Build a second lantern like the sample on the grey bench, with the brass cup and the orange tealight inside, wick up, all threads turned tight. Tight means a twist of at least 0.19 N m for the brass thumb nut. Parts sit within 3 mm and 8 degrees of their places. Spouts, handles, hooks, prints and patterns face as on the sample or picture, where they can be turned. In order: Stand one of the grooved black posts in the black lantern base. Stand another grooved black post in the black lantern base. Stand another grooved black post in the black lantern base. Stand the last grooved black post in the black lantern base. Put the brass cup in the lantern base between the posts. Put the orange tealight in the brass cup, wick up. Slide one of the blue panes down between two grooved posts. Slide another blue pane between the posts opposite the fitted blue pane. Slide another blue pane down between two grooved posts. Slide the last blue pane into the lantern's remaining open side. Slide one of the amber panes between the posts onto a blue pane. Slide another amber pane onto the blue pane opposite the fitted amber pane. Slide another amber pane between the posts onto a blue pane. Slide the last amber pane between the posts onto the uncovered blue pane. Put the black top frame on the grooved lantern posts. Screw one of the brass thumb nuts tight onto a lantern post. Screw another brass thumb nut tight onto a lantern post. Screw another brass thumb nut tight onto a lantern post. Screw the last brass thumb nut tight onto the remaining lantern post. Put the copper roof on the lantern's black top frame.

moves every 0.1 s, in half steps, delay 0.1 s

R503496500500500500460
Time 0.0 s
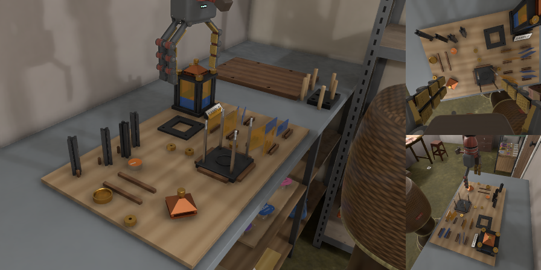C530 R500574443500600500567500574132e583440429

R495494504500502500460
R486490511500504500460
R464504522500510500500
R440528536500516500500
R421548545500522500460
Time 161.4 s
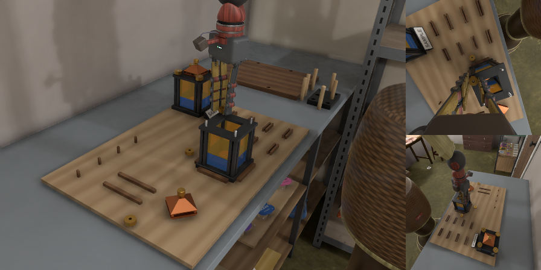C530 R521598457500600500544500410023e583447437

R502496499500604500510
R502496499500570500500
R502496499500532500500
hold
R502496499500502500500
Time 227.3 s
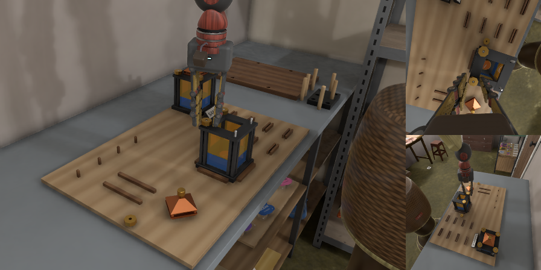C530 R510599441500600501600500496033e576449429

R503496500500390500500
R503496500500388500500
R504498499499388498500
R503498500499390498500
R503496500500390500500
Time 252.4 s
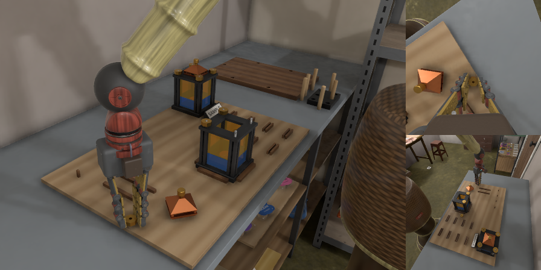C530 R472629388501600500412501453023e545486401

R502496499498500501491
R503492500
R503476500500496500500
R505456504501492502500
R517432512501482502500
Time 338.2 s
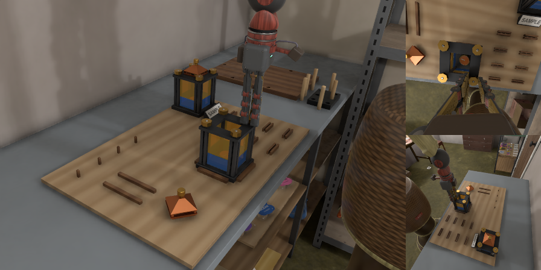C530 R537599446501600500557499582023e591442432

R503498500501612502500
R503498500501612502500
R504498499500612500500
R504498499500614500490
R502496499500614500500
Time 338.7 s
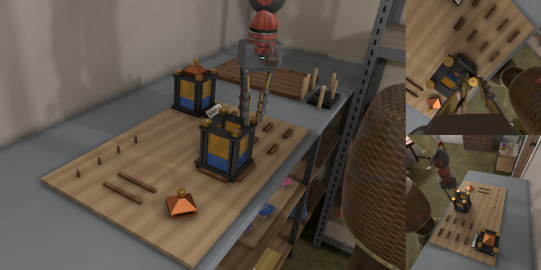C530 R538599446501600500600499498023e592442432

R502496499501614502500
R501496502501614502500
R504496502501590502500
R504498502500548500500
hold
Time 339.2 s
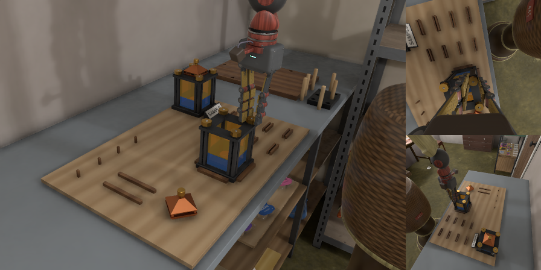C530 R538599446500600500569500427023e592442432

hold
hold
hold
R501496502500500500512
hold
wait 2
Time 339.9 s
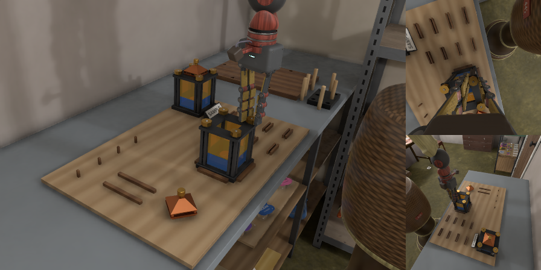C530 R537599446501600500568500427029e592442432

R504498499
hold
R504486499501498502500
R502466499500492503500
R498444494498482501500
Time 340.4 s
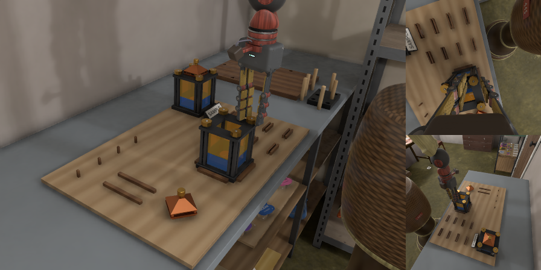C530 R537597446500600501570500428035e594440431

R489428483500474500500
R474430469500466500496
R461446452499462498500
R447470437499460498500
R436490423500462500500
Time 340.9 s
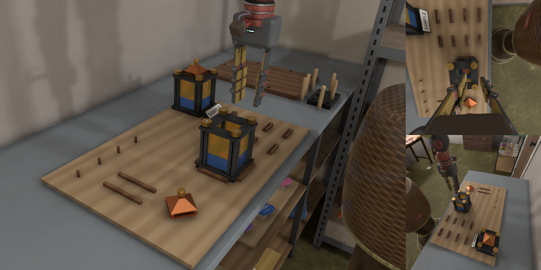C530 R530583437500600501587500452034e598436426

R431502417500464500500
R430506415498464501500
R430508415498464501500
R430508415497464502500
R432516418497464502500
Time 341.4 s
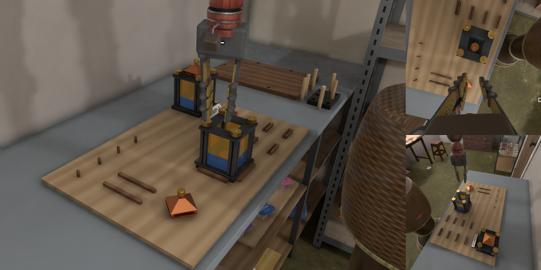C530 R511585415501600501598499482031e585441417

R440530425498462501500
R450548438498460501500
R461564452498460501500
R474578469497462502500
R488588481497466502500
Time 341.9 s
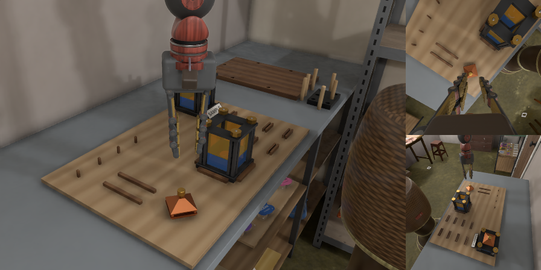C530 R498598400501600501599499516031e570453410

R497582492500472503500
R502562499500480503500
R503534500500490503500
R505512504498496501500
hold
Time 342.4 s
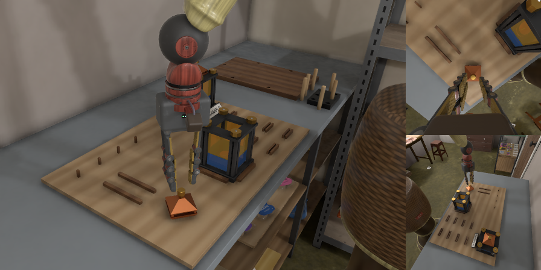C530 R497612399501600501595499531031e563461408

hold
hold
R500512500500504500500
R498528501500508500500
R501536502
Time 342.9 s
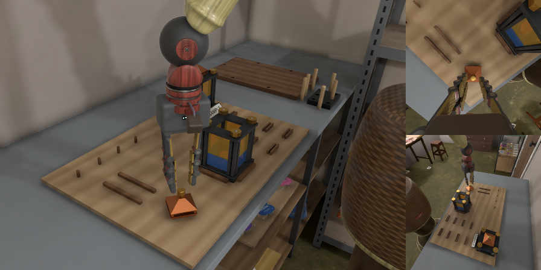C530 R497615400501600500596499529031e561463408

R501528502
R503514500
hold
hold
R503496500501500502478
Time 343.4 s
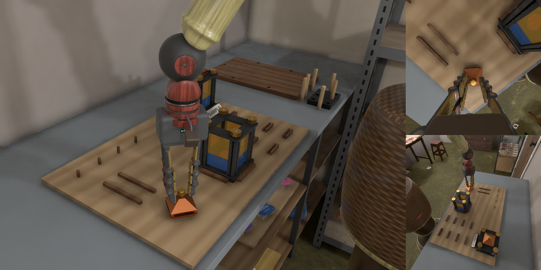C530 R497620400501600500596499528031e559466408

hold
R502496499500500500500
hold
R503496500
hold
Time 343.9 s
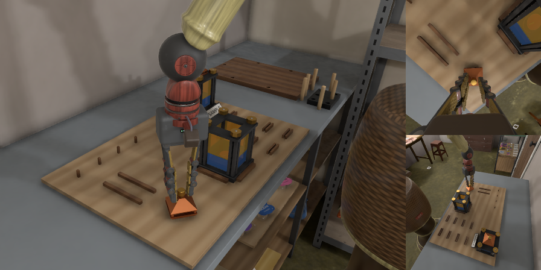C530 R496620400500600500596499528017e559466408

hold
hold
hold
hold
R503492500
R503478500500498500500
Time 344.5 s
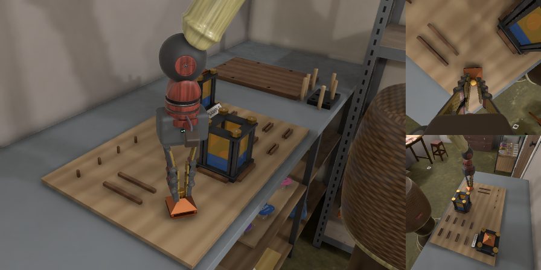C530 R497620400500600500596500528015e559466408

R503456500500492500500
R504428502500486500500
R506408508500480500500
R516398521500476500500
R525400536500472500500
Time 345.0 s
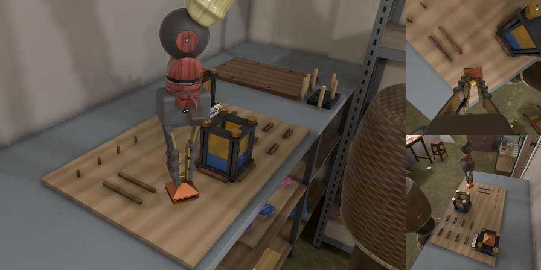C530 R497605401500600500592500539015e568455410

R535410552500472500500
R541424567500472497500
R550440578500474497500
R553450583502474499500
R556456586502476499500
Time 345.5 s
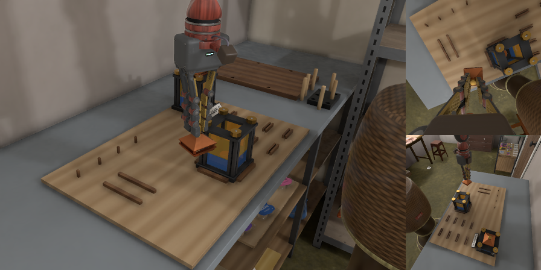C530 R507585416500600500580500560015e584442419

R557456587502476499500
R557458587502476499500
R556466586502474499500
R546498573502472499500
R535530556502472499500
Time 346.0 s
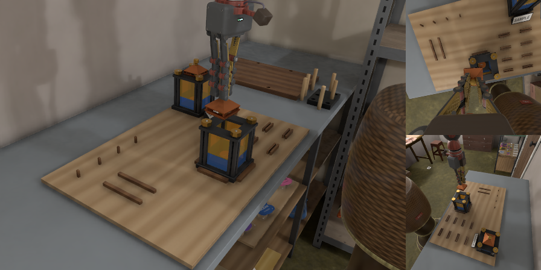C530 R520576438500600499565501576015e597435427

R522546531502480499500
R510538513502488499500
R504520502
R504504499501498502500
hold
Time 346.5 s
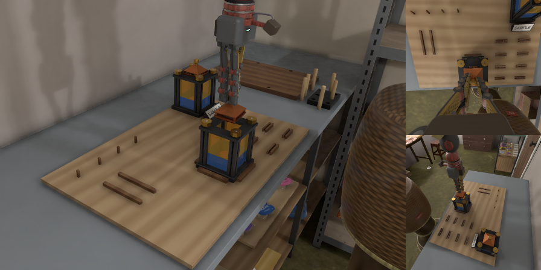C530 R523585443501600500555499584015e593438429

hold
hold
hold
hold
R501496502
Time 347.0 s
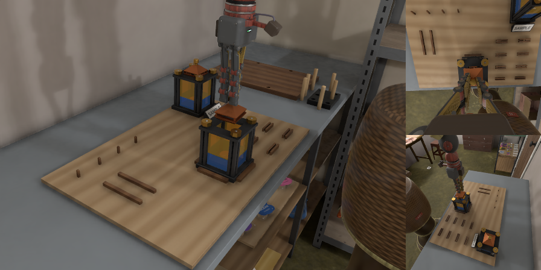C530 R524585443500600500555500584015e593438429

R503496500
hold
hold
hold
R503504500500502500500
R503510500500504500500
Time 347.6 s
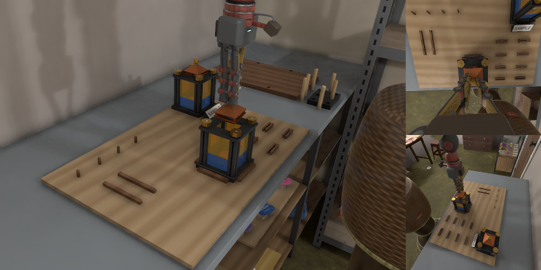C530 R524585444500600500555500584015e593438429

R503516500500506500500
R500514500
R503514500498504501500
R503510500
R504510499
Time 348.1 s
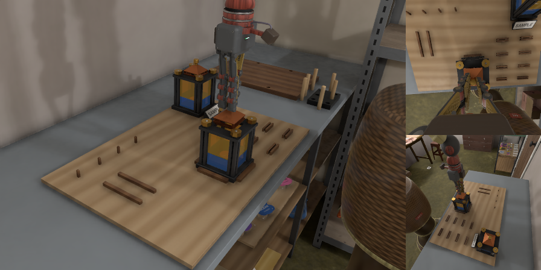C530 R523590444500600500558500581015e590441430

R503510500
hold
hold
hold
R503500500502500499514
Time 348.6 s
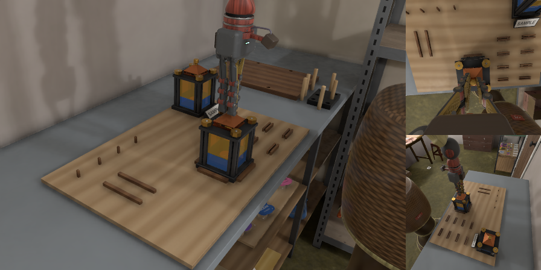C530 R524591444500600499558500581015e589441430

hold
hold
hold
R503498500
hold
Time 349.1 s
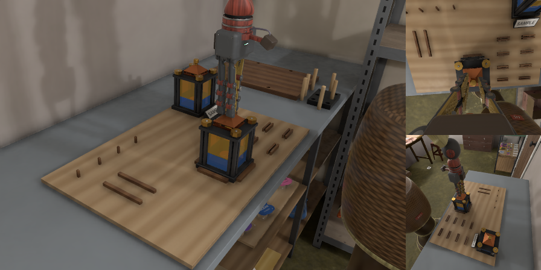C530 R523592444501600500558499581029e588442430

R504486499
R503468500
R502444499
R503426500
R503424500
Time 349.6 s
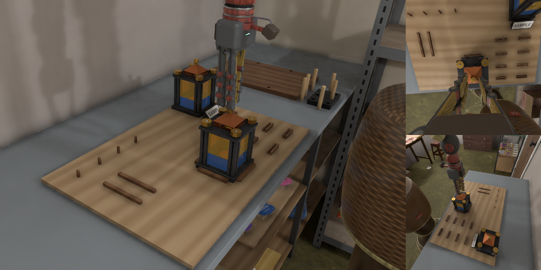C530 R523583443500600500558500581029e594437429

R503440500
R503464500
R500484500
R503494500
hold
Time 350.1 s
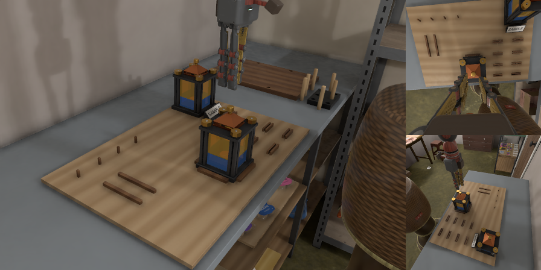C530 R523574444501600500558499581029e599434428

hold
hold
hold
R504496499
hold
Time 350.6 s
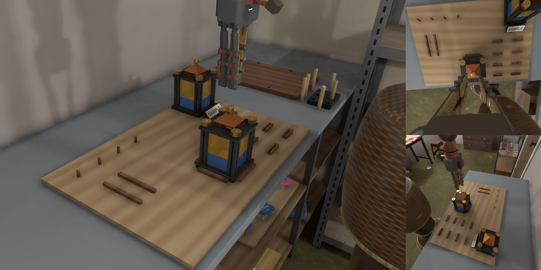C530 R523574444501600500558499581029e599434428

hold
hold
hold
hold
hold
